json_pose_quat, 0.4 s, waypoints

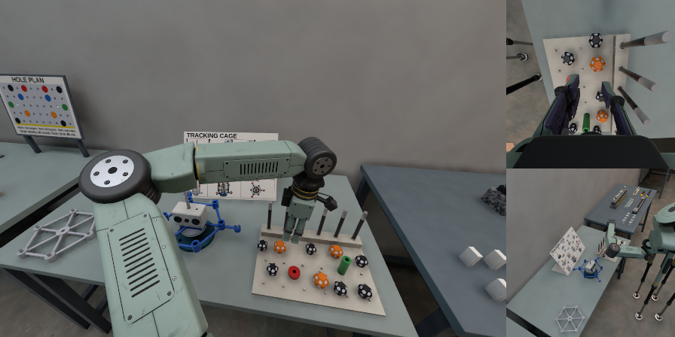R 557 -216 135, 4 8 -100, 89 -45 0, 38. Base. Camera 242 -22 581, 81 -21 -55, -25 -97 0
{"arm": {"position": [0.557, -0.216, 0.135], "rotation": [0.023, -0.850, -0.525, -0.037], "gripper": 0.038}, "base": [0.000, 0.000, 0.000]}

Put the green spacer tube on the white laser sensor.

{"arm": {"position": [0.475, -0.353, 0.102], "rotation": [0.001, -0.859, -0.513, -0.004]}}
